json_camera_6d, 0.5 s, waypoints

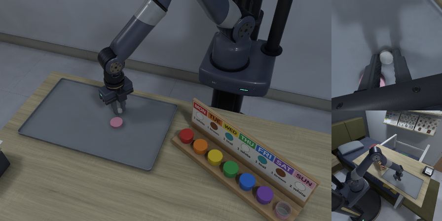R -170 -5 1165, 1 68 73, 79 -45 41, 21. Base. Camera 871, -1 -68 -74
{"arm": {"position": [-0.170, -0.005, 1.165], "rotation": [-0.607, -0.580, 0.543, 0.794, -0.450, 0.408], "gripper": 0.021}, "base": [0.000, 0.000, 0.000]}

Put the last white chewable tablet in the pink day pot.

{"arm": {"position": [-0.171, -0.027, 1.140], "rotation": [-0.616, -0.573, 0.542, 0.788, -0.454, 0.415], "gripper": 0.018}, "base": [0.000, -0.001, 0.000]}
